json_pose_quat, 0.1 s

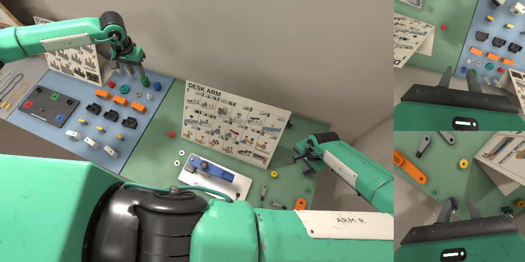R 368 -609 106, 0 1 -100, 80 60 1, 40. L 622 47 321, 0 0 -100, 19 98 0, 37. Base. Camera 89 -326 968, 41 15 -90, 11 -99 -11
{"right": {"position": [0.368, -0.609, 0.106], "rotation": [0.001, -0.449, -0.894, -0.004], "gripper": 0.040}, "left": {"position": [0.622, 0.047, 0.321], "rotation": [0.001, -0.095, -0.995, -0.001], "gripper": 0.037}, "base": [0.000, 0.000, 0.000]}

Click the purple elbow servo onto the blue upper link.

{"right": {"position": [0.372, -0.649, 0.095], "rotation": [0.000, -0.361, -0.932, 0.000]}}
